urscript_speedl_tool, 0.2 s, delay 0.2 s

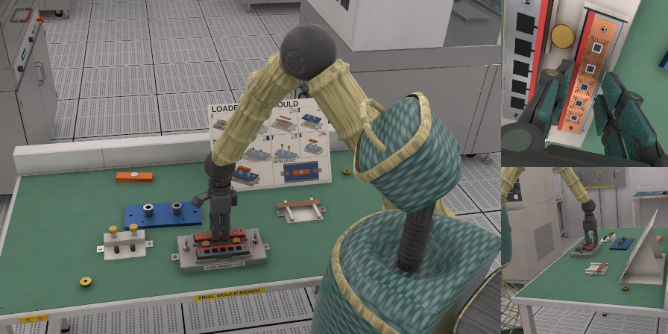R -61 1060 1241, -1 100 0, -19 -1 98, 36. Base. Camera 1122, 2 56 83, 100 -3 0

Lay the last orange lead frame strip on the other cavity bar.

speedl(in_tool([-0.115, 0.058, -0.094, 0.00, 0.00, 0.00]), a=5)
rq_move(174)
set_base([0.000, 0.000, 0.00])
